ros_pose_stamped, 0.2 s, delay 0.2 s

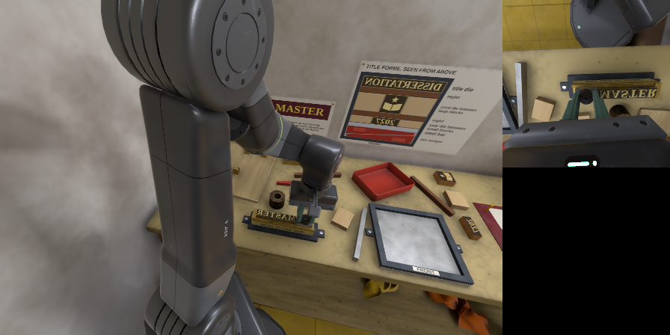R 157 -344 69, 0 1 -100, 60 80 0, 24. Camera -97 -40 604, 65 -34 -68, -46 -89 0
pose: {position: {x: 0.1575, y: -0.3441, z: 0.0689}, orientation: {x: -0.317, y: -0.949, z: -0.002, w: 0.002}}
gripper: {position: 0.0239}

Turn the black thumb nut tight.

pose: {position: {x: 0.1589, y: -0.3445, z: 0.0695}, orientation: {x: -0.448, y: -0.894, z: -0.001, w: 0.003}}
gripper: {position: 0.0389}
